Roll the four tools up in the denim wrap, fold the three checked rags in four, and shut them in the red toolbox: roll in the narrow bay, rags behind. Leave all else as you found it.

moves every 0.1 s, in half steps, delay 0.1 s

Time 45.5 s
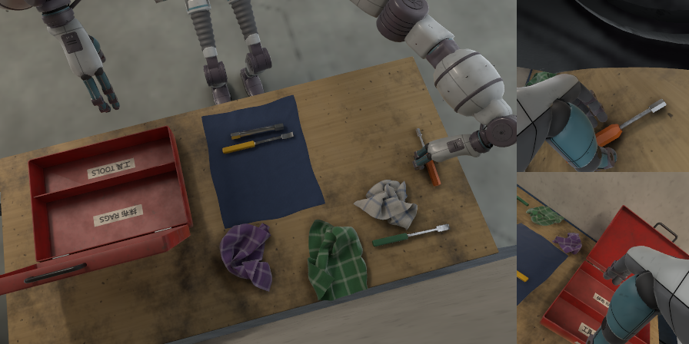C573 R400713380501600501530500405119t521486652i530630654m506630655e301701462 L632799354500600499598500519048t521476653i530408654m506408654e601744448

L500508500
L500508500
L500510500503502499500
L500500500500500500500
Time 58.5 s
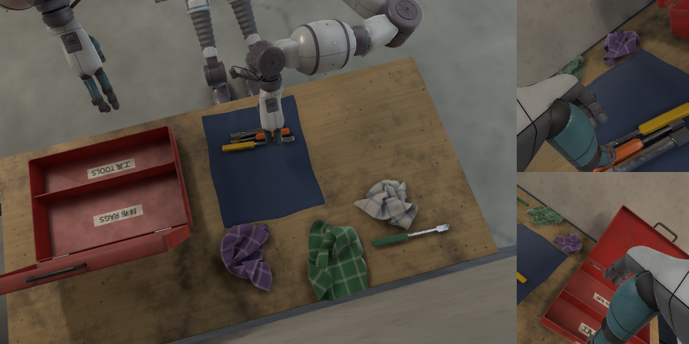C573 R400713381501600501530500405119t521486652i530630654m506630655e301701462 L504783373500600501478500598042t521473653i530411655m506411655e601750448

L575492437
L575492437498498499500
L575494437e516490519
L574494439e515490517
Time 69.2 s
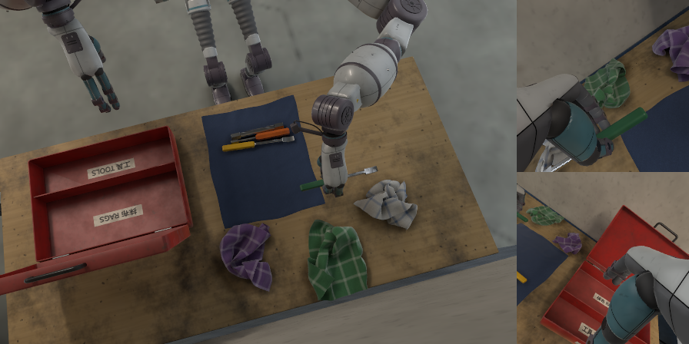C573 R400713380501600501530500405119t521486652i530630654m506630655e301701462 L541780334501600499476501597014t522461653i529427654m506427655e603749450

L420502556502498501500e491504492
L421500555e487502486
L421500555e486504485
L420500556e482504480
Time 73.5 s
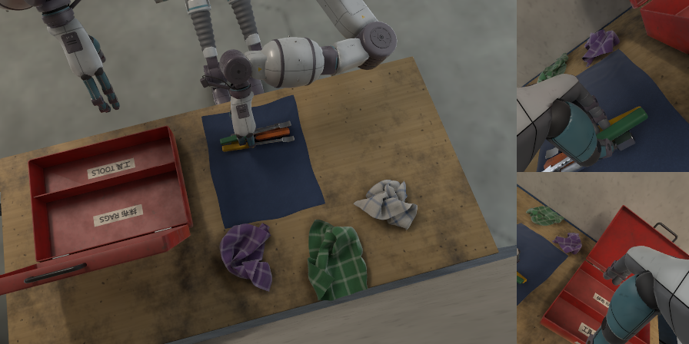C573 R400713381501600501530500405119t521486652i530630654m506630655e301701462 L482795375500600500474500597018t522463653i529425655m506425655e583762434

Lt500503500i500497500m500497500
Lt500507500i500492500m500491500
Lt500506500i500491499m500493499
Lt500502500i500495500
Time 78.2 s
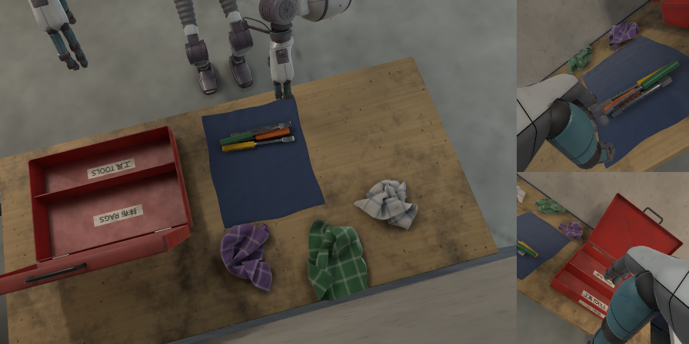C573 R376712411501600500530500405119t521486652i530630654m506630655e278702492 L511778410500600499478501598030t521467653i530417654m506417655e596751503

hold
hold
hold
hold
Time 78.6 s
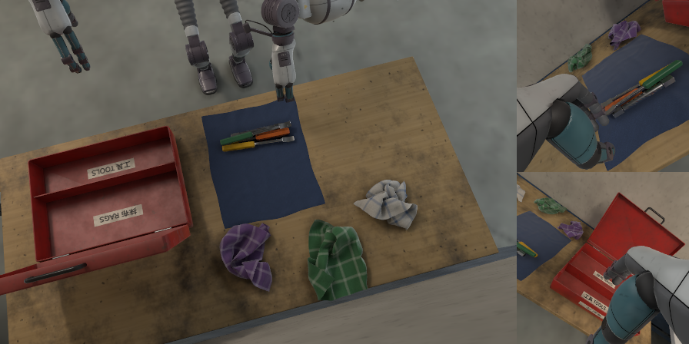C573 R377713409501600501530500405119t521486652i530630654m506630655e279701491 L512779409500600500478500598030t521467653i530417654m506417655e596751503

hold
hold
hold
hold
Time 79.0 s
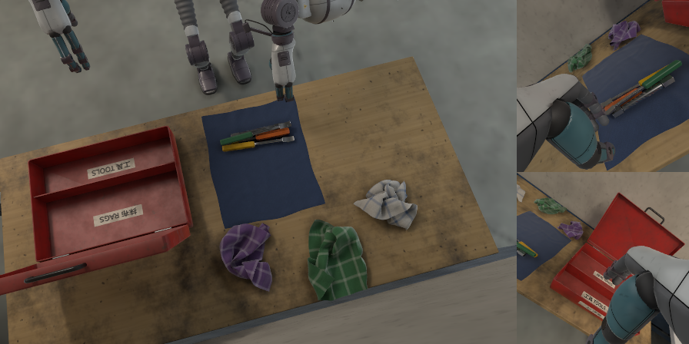C573 R377713409501600501530500405119t521486652i530630654m506630655e278701491 L512779409500600500478500598030t521467653i530417654m506417655e596751503

hold
R498504499
R497506498501502498500
R493510495502504497500
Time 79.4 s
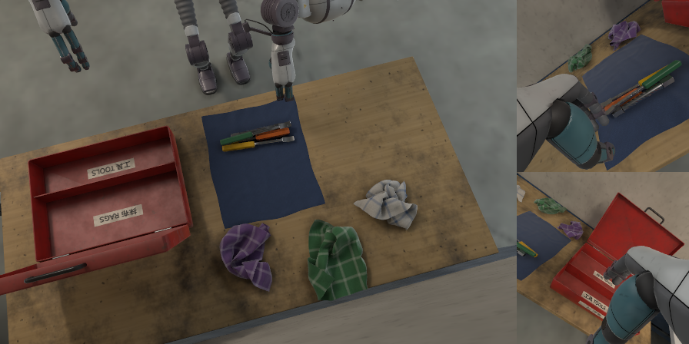C573 R377713410501600501530500405119t521486652i530630654m506630655e278702491 L512779409500600499478500598030t521467653i530417654m506417655e596751503

R493512493501504496500e497514501
R491516492501504496500e496520499
R491518492502506494500e497522498
R491522489505506493500e495528494
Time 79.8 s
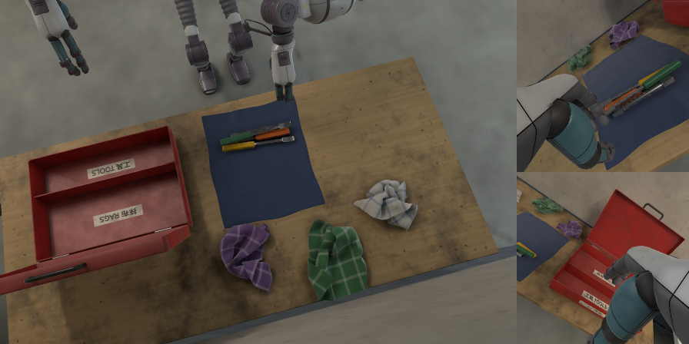C573 R376715408503600501527500404119t521486652i530630654m506630655e277705491 L512779409500600500478500598030t521467653i530417654m506417655e596751503

R492526487505506493500e496530492
R493530485503506492500e497536491
R494532484503508492500
R497534483503508492500e499542484
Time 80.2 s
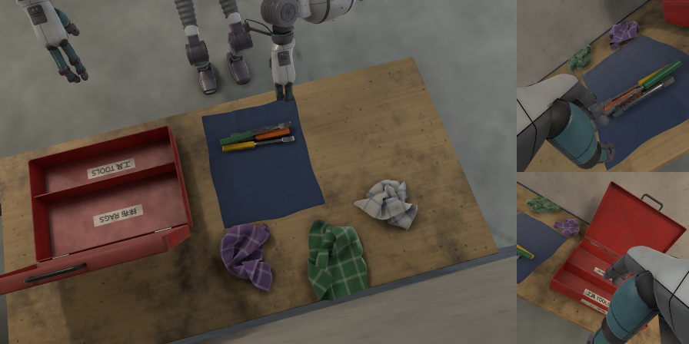C573 R374720406509600504523502403119t521486652i530630654m506630655e276712490 L512779409500600500478500598030t521467653i530417654m506417655e596751503

R503538482506508492500e499546480
R507542483506506492500e504544476
R511544481506506492500e504548473
R516542480506506492500e508548471
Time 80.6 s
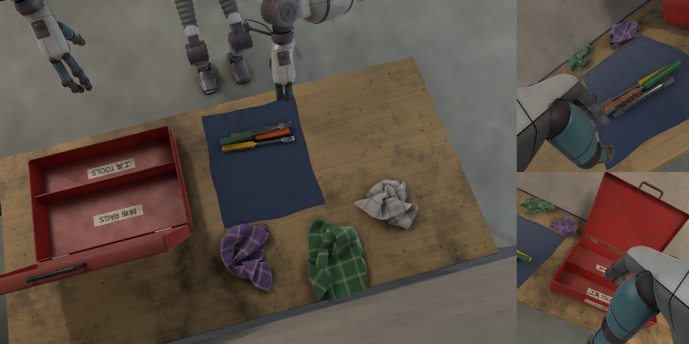C573 R375728403515599507518504402119t521486652i530630654m506630655e276722485 L512779409500600500478500598030t521467653i530417654m506417655e596752503

R524544480506504492500e509550465
R531546480505504493500e513550460 Le500500500
R539544478505502493500e515546457
R546542479505502493500e520542453
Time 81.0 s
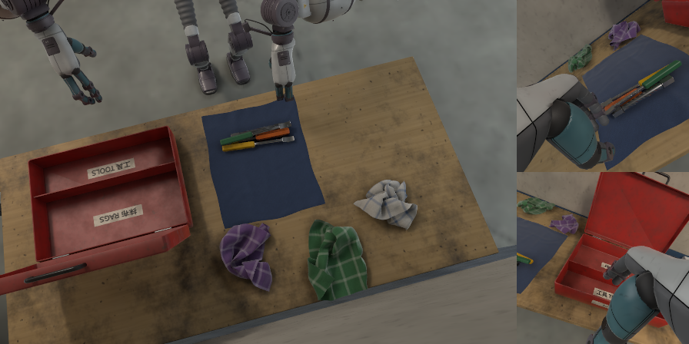C573 R380737399521597510515507401119t521486652i530630654m506630655e278732479 L512779409500600499478501598030t521467653i530417654m506417655e596751503

R552542480506502495500e528538446
R557540484505500496500e531534444
R562536484504500498500e531530444
R568536486503498499500e536522440
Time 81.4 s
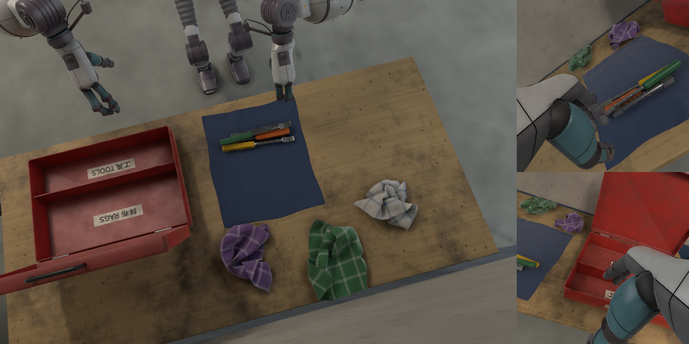C573 R391745395525596514515511402119t521486652i530630654m506630655e284740468 L512779409500600499478501598030t521467653i530417654m506417655e596751503

R572532487e539516440
R576528489500498500500e541512441
R575524493502496501500e540508442
R576522496501496503500e546500440
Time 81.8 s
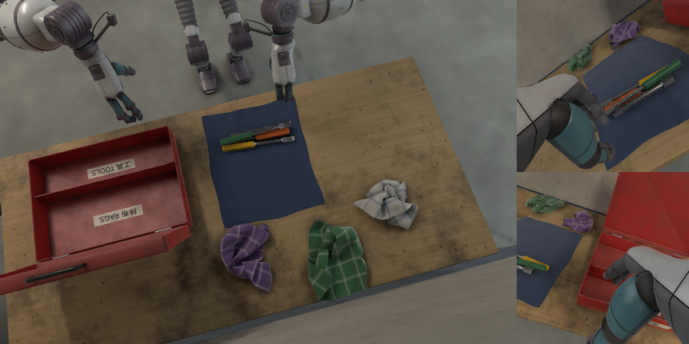C573 R405752392525596516516512402119t521486652i530630654m506630655e292744456 L512779409500600500478500598030t521467653i530417654m506417655e596751503

R576520496498496503500e547496443
R576518499497496505500e549490444
R574516502495496507500e546482447
R571514503495496507500e547478450
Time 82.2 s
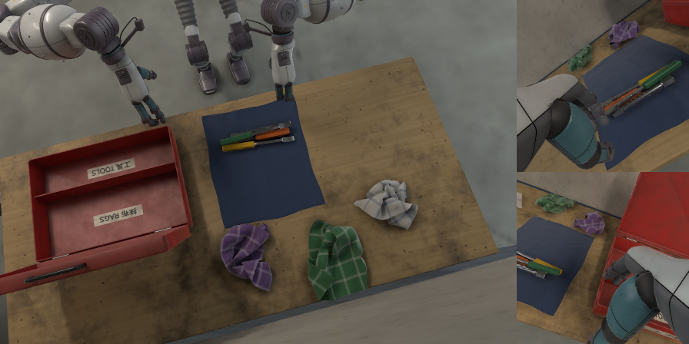C573 R420756392521596516518512402119t521486652i530630654m506630655e301743443 L512779409500600500478500598030t521467653i530417654m506417655e596751503

R565512504494496508500e547476453
R561510503494498508500e545474456
R557508505494498508500e542468461
R551508506494498508500e541464465
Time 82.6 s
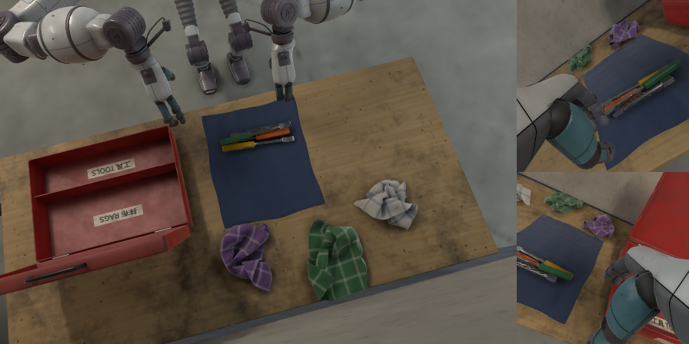C573 R434758392515598513520510403119t521486652i530630654m506630655e311738433 L512779409500600500478500598030t521467653i530417654m506417655e596751503

R547506506492498509500e539466468
R543506505492498509500e540470470
R537506503492498509500e534470475
R532504503493498507500e531468480
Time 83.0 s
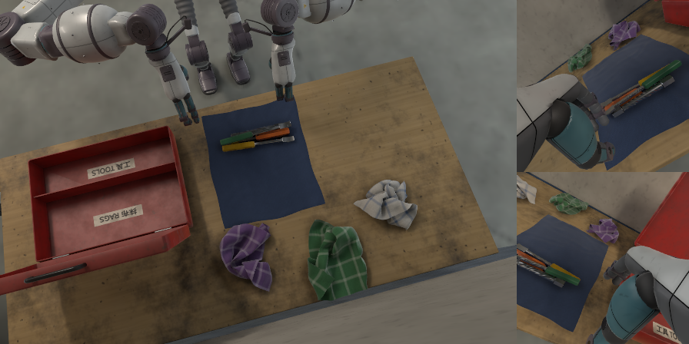C573 R443760393509599508521506402119t521486652i530630654m506630655e320731426 L512779409500600500478500598030t521467653i530417654m506417655e596751503

R527502504493498507500e529468483
R524504504494498505500e526470487
R520504502494500505500e524476487
R516502501495500504500e518478491
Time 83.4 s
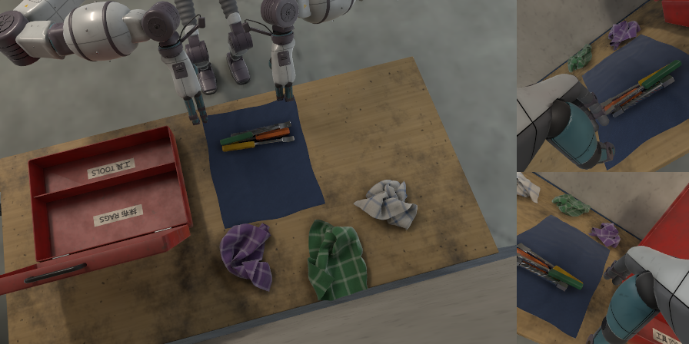C573 R449761394503600503522503402119t521486652i530630654m506630655e326725423 L512779409500600500478500598030t521467653i530417654m506417655e596751503

R512502501497500505500e513484492
R510498500e509488494
R507500500499500502500e508494496
Re503494499
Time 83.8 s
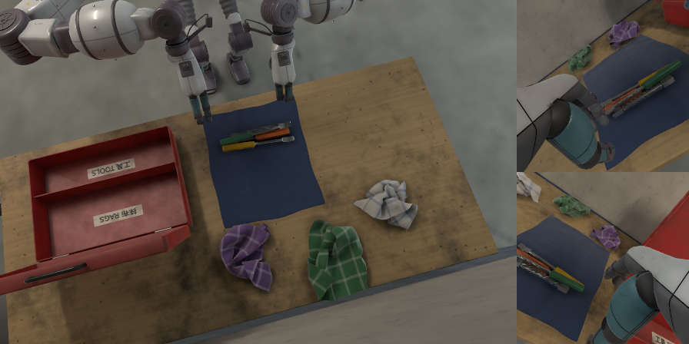C573 R452761394500600501522501402119t521486652i530630654m506630655e330721421 L512779409500600499478501598030t521467653i530417654m506417655e596752503

hold
R499504502
hold
hold
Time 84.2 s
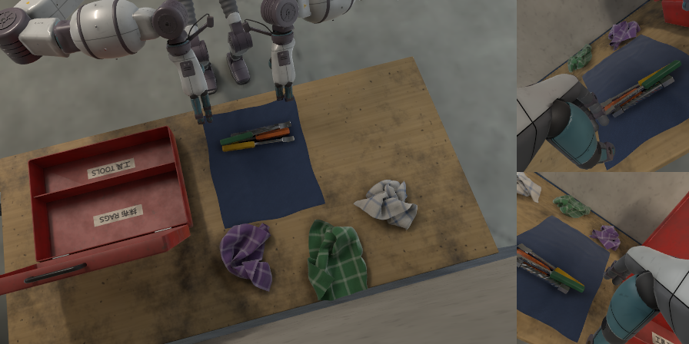C573 R452761394500600500522500402119t521486652i530630654m506630655e330721421 L512779409500600500478500598030t521467653i530417654m506417655e596751503

R500502500t500502501i500498501m500498500 Lt500503500i500497500m500497500
R500506500t500505501i500494501m500494500 L500502500t500504500i500495500m500496500
R503512499499498502500t500509501i500491501m500491500 L501504498t500504500
R504516498t500510501i500490500m500489500 L502508497
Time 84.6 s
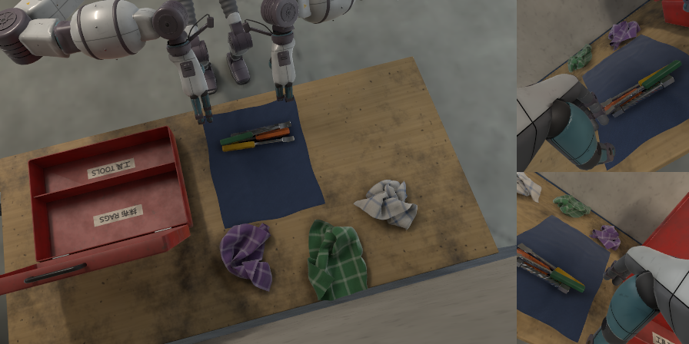C573 R452762394500600500522500402118t521489653i530627654m506628654e330721421 L512779409500600499478501598035t521469653i530414654m506414655e596751503

R507522497t500511500i500491500m500489500 L502508494
R507524497498500499500t500511500i500490500m500489500 L502510494
R507526497t500511500i500490500m500489500 L502510494
R507526497t500511500i500489500m500489500 L502510497498500499500
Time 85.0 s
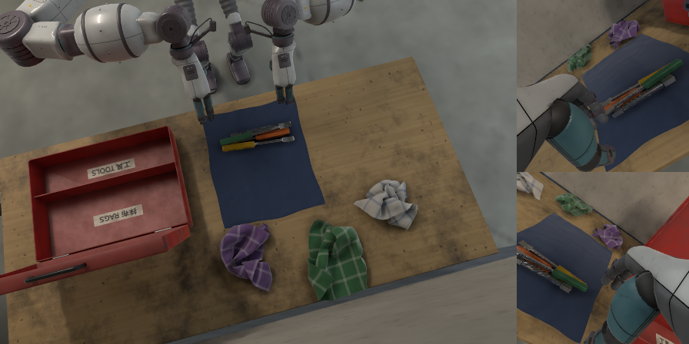C573 R453766393500600500523500403091t522502653i530614655m506614654e331723420 L512781408500600500478500598039t521472653i530412654m506413655e596752503

R507526497t500511500i500489500m500489500 L502510497
R507526497t500510500i500489500m500489500 L502510494
R507524497498500499500t500510500i500489500m500489500 L502510494
R507524497t500509500i500489500m500489500 L502510494
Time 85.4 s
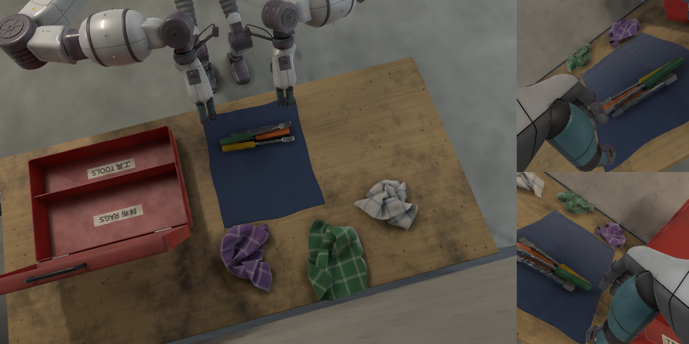C573 R455772393500600499523499403061t522517653i530598655m506599655e332726419 L513783407500600499478501598039t521472653i530412654m506413655e596753503

R507526497t500509500i500495500m500495500 L503510495
R505526496497500501500t500507500i500495500m500495500 L503510495
R505526496t500503500m500497500 L501510496
R506526499t500499500i500498500m500499500 L501512496
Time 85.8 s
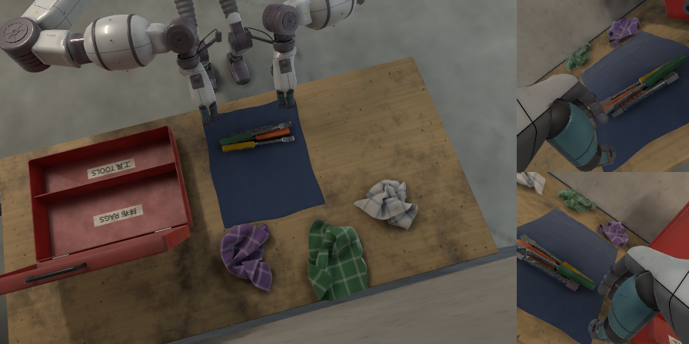C573 R456776392500600498523498403044t522526653i530590655m506591655e333728419 L513785406501600499478501598039t521472653i530412654m506413655e596754504

R506526499t500504499i500495499m500498499 L501512496498500499500
R504526498t500501500i500499500m500499500 L502512497
R505524496t500503500i500498500m500499500 L502512497
R504526498t500500501i500502500e507506497 L502512497
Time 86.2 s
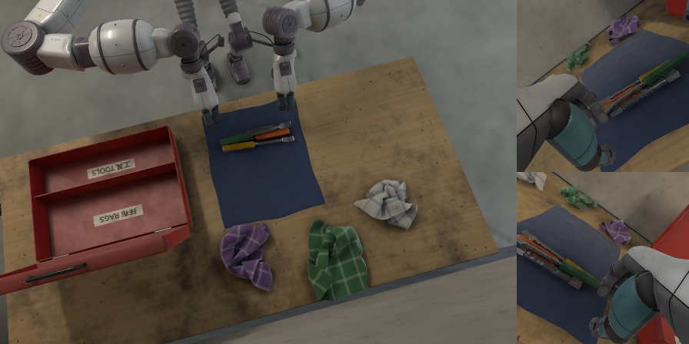C573 R457782392500600498523498403038t522528653i530586654m506588654e334732418 L514787405501600498478502598039t521472653i530412654m506413655e596756504

R504526498 L499514497
R503526499t500499500 L499516497
R503524499498500499500 L499516497
R503526499 L501516498
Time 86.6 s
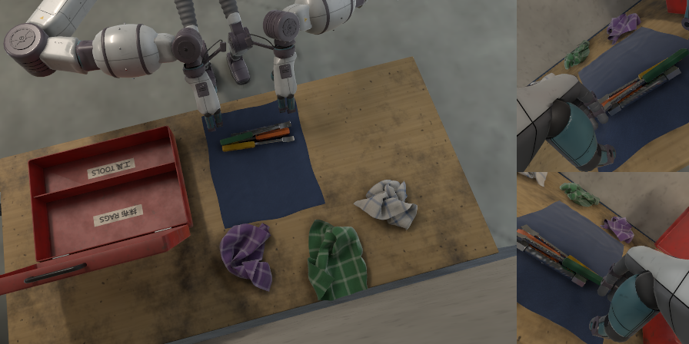C573 R458787391500600498523498403039t522528654i530588654m506588654e334733418 L514790404501600498478502598039t521472653i530412654m506413655e595757504

R501526498 L501518498
R500526500 L500520500
R500526500 L500520500
R500526500 L500518500499500502500e501502503
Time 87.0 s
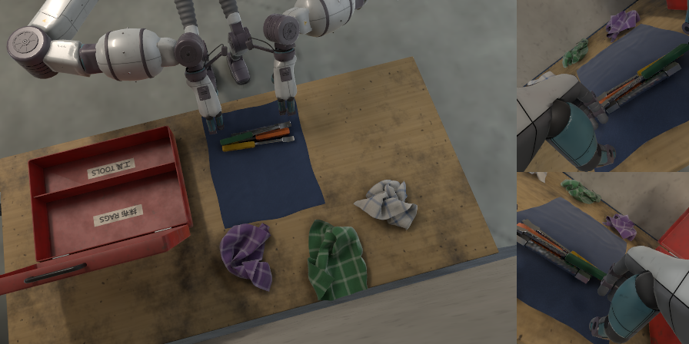C573 R458792391501600497522497403040t522528653i530588654m506588654e335736418 L514794404501600498478502598039t521472653i530412654m506413655e595759504

R500524500 L501518498
R500520500 L500516500
R500514500 L500510500
R500510500 L500506500
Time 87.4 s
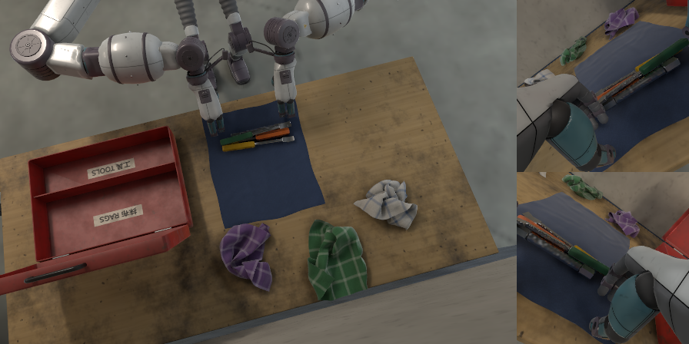C573 R458797391501600497522497403040t522528653i530588654m506588654e335738418 L514797404500600498478502598039t521472653i530412654m506413655e596760505

hold
hold
hold
R502502501 L500502500
R500504500 L500504500
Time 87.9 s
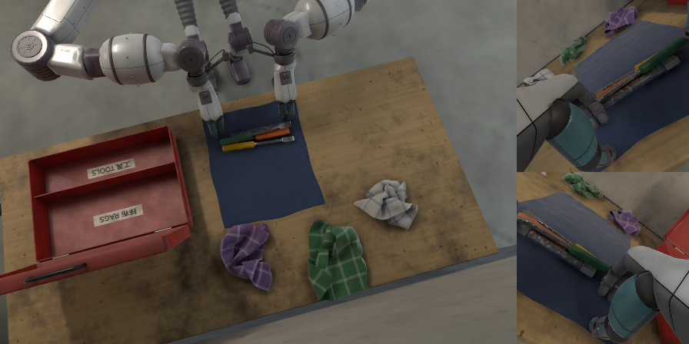C573 R458798391501600497522497403040t522528653i530588654m506588654e335739418 L514798404500600498478502598039t521472653i530412654m506413655e596760505

R500506500 L500506500
R500506500 L500506500
R500506500 L500506500
R500504500 L500506500
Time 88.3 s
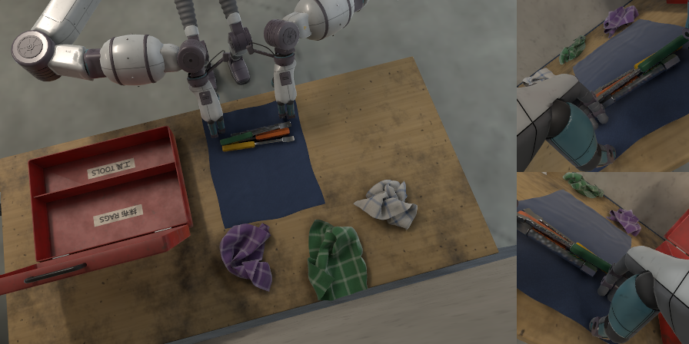C573 R458799391501600497522497403039t521528653i530588654m506588654e335740418 L514799404500600498478502598039t521472653i530412654m506413655e595761506

R500506500 L500506500
hold
R500506500499500502500
hold
hold
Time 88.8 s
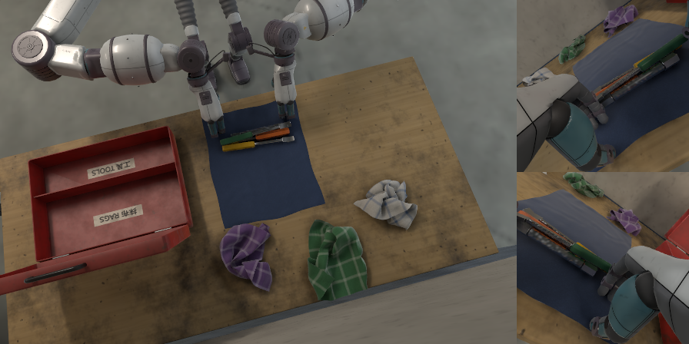C573 R458799391500600497522497403039t521528653i530588654m506588654e335740417 L514800404500600498478502598039t521471653i530412654m506413655e595761506

L501504498t500501500
hold
L500506500
hold
hold
L501506498
Lt500501501
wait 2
R499506497t500503500i500497500m500497500 Lt500498500i500503500m500504500
R501506496t500505500i500496500m500495500 L502506497t500494500i500504500m500506500
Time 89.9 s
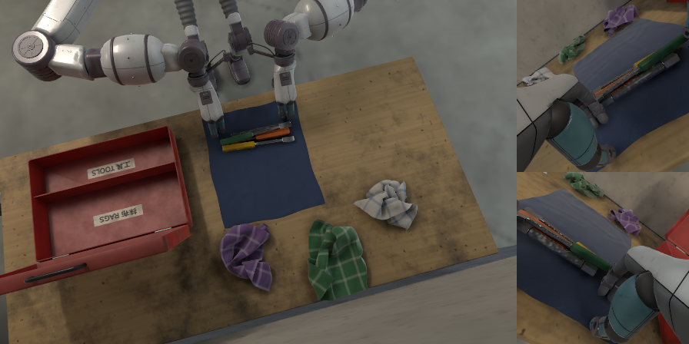C573 R458799391500600497522497403039t521528653i530588654m506588654e335740417 L514800404500600498478502598039t521471654i530412654m506413655e595761506

R500506493i500496500 L502506494i500504500
R501506491t500505500i500496500m500495500 L501506491t500494500i500504500m500506500
R501506491t500505500i500496500m500495500 L501506491t500495500i500504501m500506500
R501506491t500505500i500496500m500495500 L503506492t500495499i500504500m500506499
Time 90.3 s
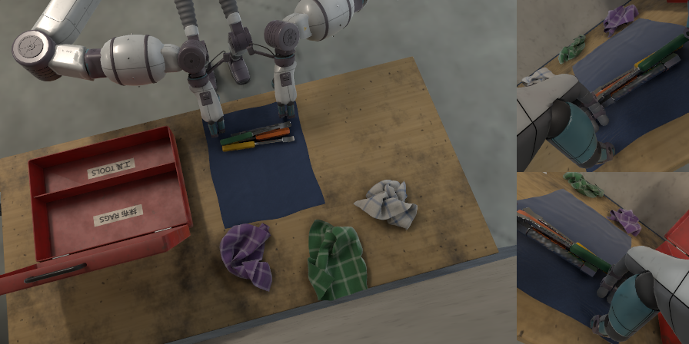C573 R458799390500600497523497403031t521532653i530583654m506583654e335740417 L514800403500600498478502598029t521467654i530416654m506419655e595761505

R501504491t500505500i500496500m500495500 L503506492t500494500i500505500m500506500
R501506491t500505500i500496500m500495500 L503506492t500494500i500507500m500505500
R501506491t500505500i500496500m500495500 L500506493m500505500
R501506491t500506500i500496500m500495500 L500506493t500494500i500506500m500506500
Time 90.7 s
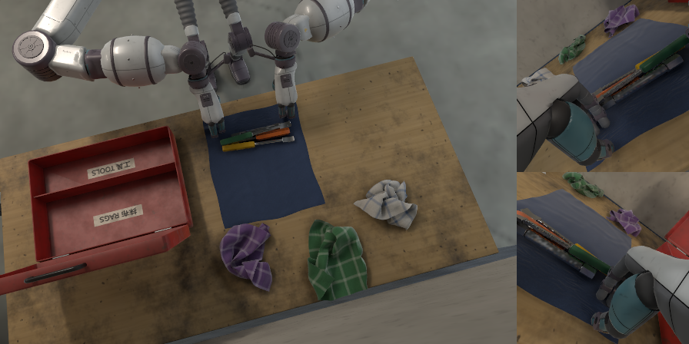C573 R459799389500600497523497403021t521536654i530578654m506576654e336740417 L515800402500600498478502598018t521462654i530422655m506426655e595761505

R501506491t500506499i500496500m500495500 L501506491t500494500i500507500m500505500
R501506491t500506499i500496500m500495500 L501506491t500493500i500507500m500505500
R500506493t500506500i500495500m500495500 L503506492t500493500i500507500m500506500
R500504493i500495500m500495500 L502506494t500493499i500507499
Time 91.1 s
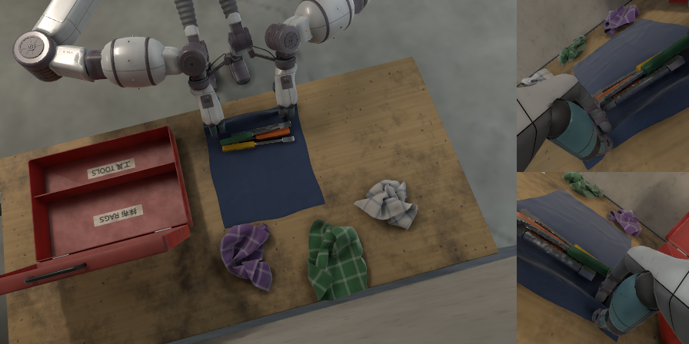C573 R459799388500600497523497403010t522541653i530573654m506570655e336740417 L515800401500600498478502598005t521457654i530430655m506433655e595762504

R500504493t500505500i500495500m500495500 L502506494t501492499i500507499m500505500
Rt500506500i500495500m500495500 Lt500496499m500501499
R499506497t500506500i500495500m500495500 Lt502485495i499510496m500505497
Rt500507500i500494500 L501508498t503472489i498518492m501509495
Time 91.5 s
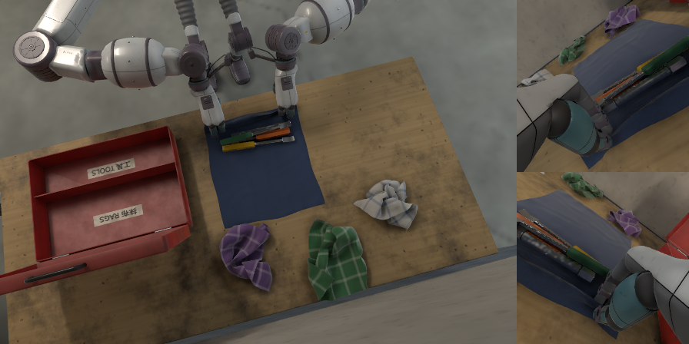C573 R459799387500600497523497403000t522546654i530568655m506565655e336740417 L515800400500600498478502598000t521454654i531435656m506437655e594762504

Ri500494499 Lt504464484i498523489m501512494
Rt500511497i500494498m500496498 Lt504465485
Rt502524491i499485494m501491495
Rt503535485i499478490m501488493
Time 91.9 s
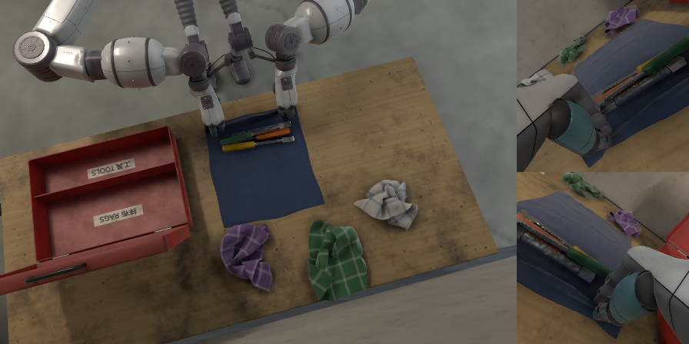C573 R459799387500600497523497403000t522547655i530566656m506563656e336740417 L515800400500600498478502598000t521452654i530436655m506438654e594762504

Rt504537483i499476489m501488493
Rt504537484
R498506496m501488494
hold
hold
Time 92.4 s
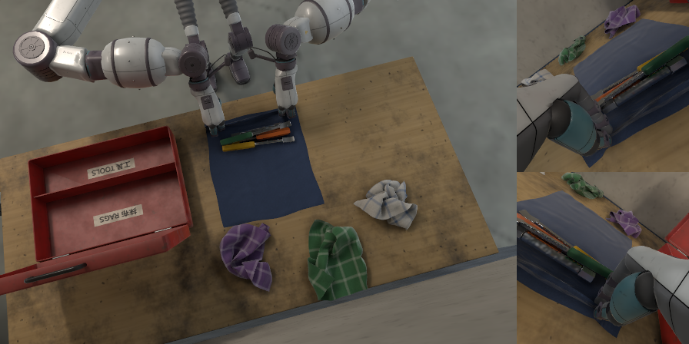C573 R459799387500600497523497403000t521549654i528566655m505561654e336740417 L515800400500600498478502598000t521451654i530435655m505439654e594762504

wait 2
R498504496 L501504498
R498500496 L501500498
R499492494503502499500 L501494496501498498500
R499484494 L502486494503498499500
R500476493504500501500 L500478493
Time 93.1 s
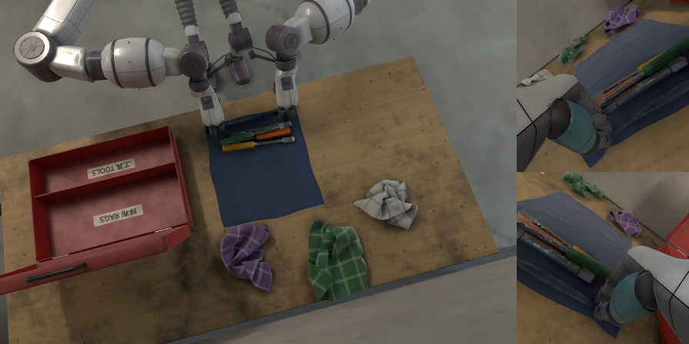C573 R459799387500600498522498403000t521549654i528566655m505561654e336740417 L515799400501600498478502597000t521451654i530435655m505439654e594762503

R501476491504500501500 L503474492504500501500
R502476487506500502500 L504476488504500501500
R503480482506500502500 L504480483507500500500
R503482478509500501500 L505482479509500501500
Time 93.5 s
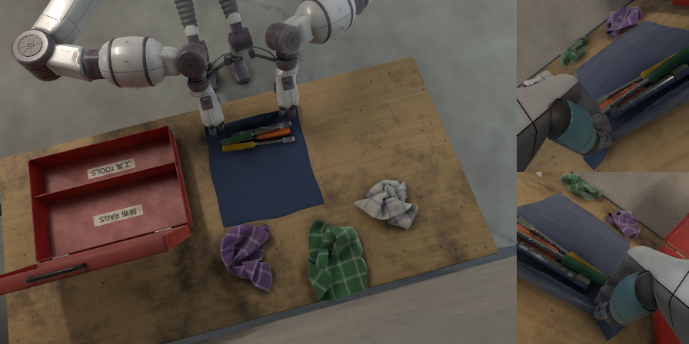C573 R460794385500600501522501402000t521549654i528566655m505560654e337737416 L515795398500600501477499597000t521451654i530435655m505439654e594759501

R503484478511500502500 L506482477511500502500
R504482476511500502500 L507482476511500502500
R506484477509500501500 L506484477509500501500
R505486479509500501500 L505486479509500501500e490484479
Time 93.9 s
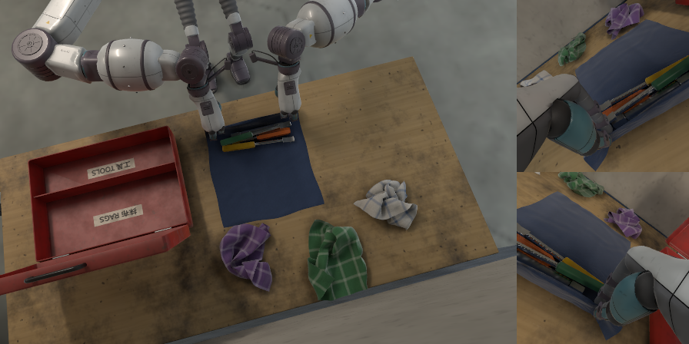C573 R460790381498600508522508403000t521549654i528566655m505560654e339735415 L516791394499600508477492597000t521451654i530435655m505439654e591757496

R504488481508500503500 L505488482508500503500e493484483
R502488487 L503490485504500501500
R501494491503500499500 L501496491503500499500
hold
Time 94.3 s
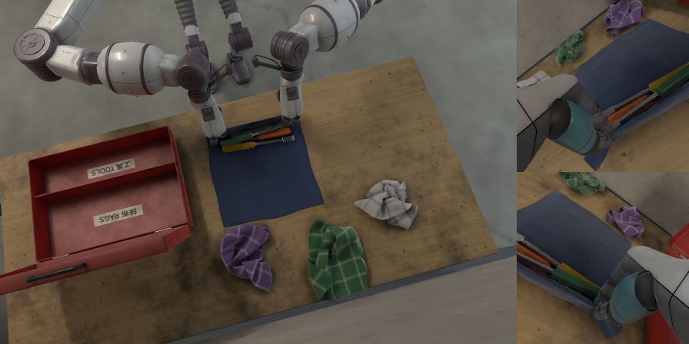C573 R461788378497599513522513403000t521549654i528566655m505560654e342734414 L517788390497599513478487597000t521451654i530435655m505439654e590754492

L500498500
hold
hold
hold
hold
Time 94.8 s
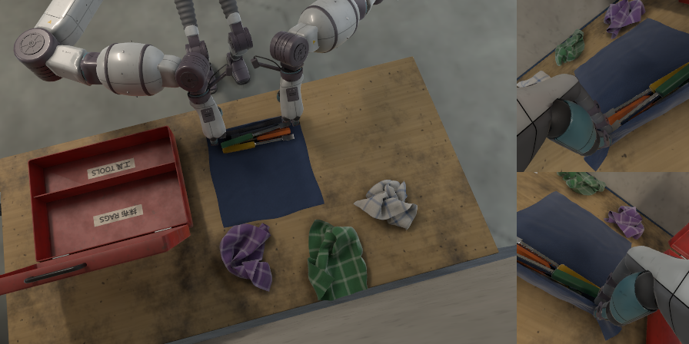C573 R461788377498599513522514403000t521548654i528566655m505560654e341734414 L517788390497599513478486597000t521451654i530435655m505439654e589754492

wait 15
R500498500
R499498497502500501500 L501498498502500501500
R500496493503500502500 L502498494504500501500
R502496487508500503500 L505496486509500501500
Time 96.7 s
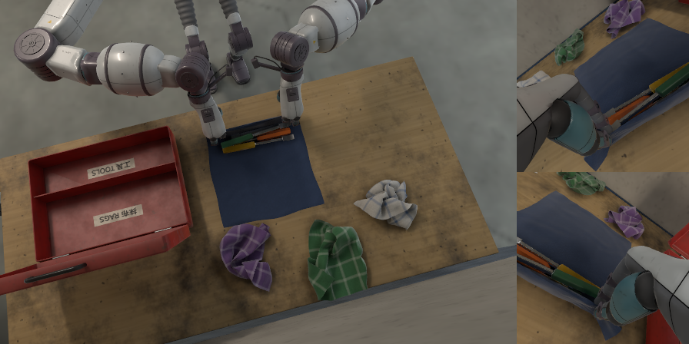C573 R461787377497599514522514403000t521549654i528566655m505560654e342734414 L517788390497599514478486596000t521451654i530435655m505439654e589754491

R505494482512500504500 L506496480511500502500
R504494476515500503500 L507494476514500505500
R505492475517500504500 L507494473517500504500
R505494472517500504500 L508492471518500503500
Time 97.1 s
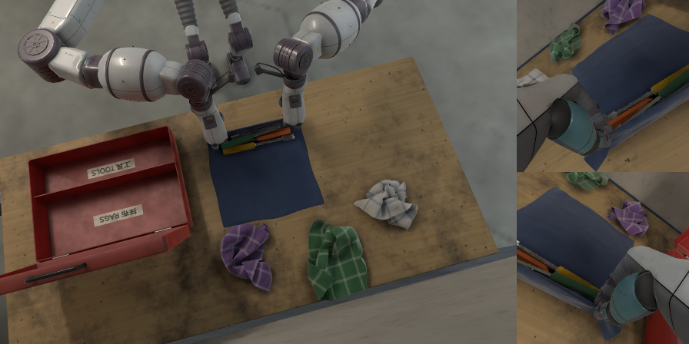C573 R462786373495597523521523405000t521549654i528566655m505560654e345733413 L518787386495597522478477595000t521451654i530435655m505439654e587753487

R507496473517500504500e532488488 L507494473518500503500
R505498472517502504500 L507498473517500504500
R505498475518500505500 L505500475517500504500
R504502473519500504500 L507502476518500503500
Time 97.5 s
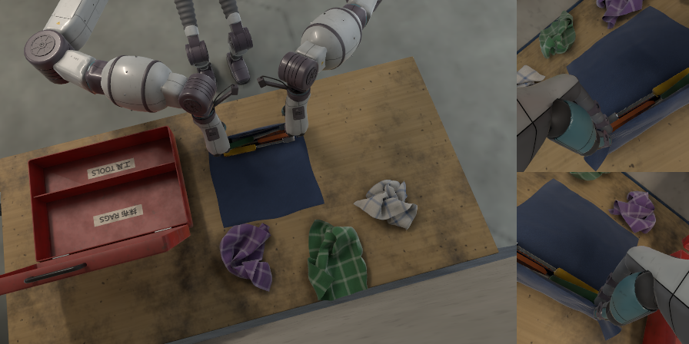C573 R464785368492594534520535409000t521549654i528566655m505560654e351731411 L519786381492594534479465591000t521451654i530435655m505439654e581751480

R505504475518500503500 L505502475518500503500
R504504476515500503500 L504504476515500503500
R504502481512500504500 L505502479513500502500
R502500487509500501500 L504502488509500501500
